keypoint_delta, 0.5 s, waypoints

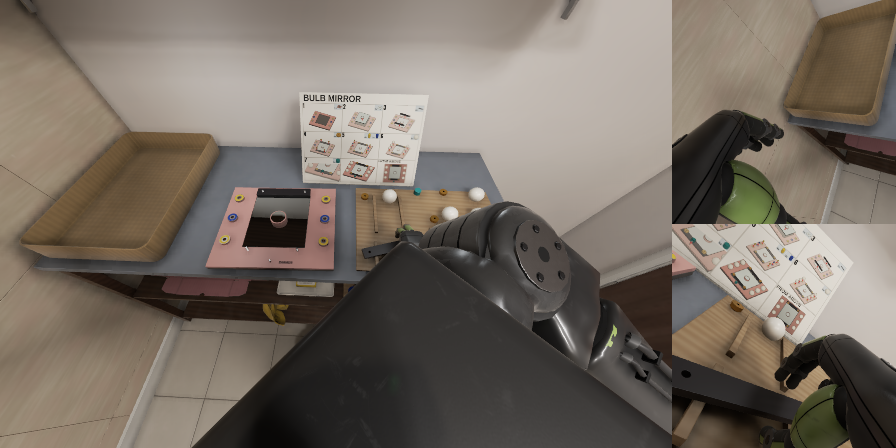R 191 579 325, 4 89 45, 6 -45 89, 46, tips 15 16 124, 23 77 125, 6 77 125, -10 39 64, -22 40 57. L -488 168 41, 0 100 0, 70 0 -72, 96, tips 15 12 123, 21 -106 124, 4 -106 125, -13 -107 122, -28 -104 102. Base. Head -44 55. Camera 619, 0 82 57, 100 0 0

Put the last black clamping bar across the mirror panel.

R502497508497506476498512489t500499500i500500500m500500500r500501502l501500502 L500500500500500500500500500 B500500500 E501500
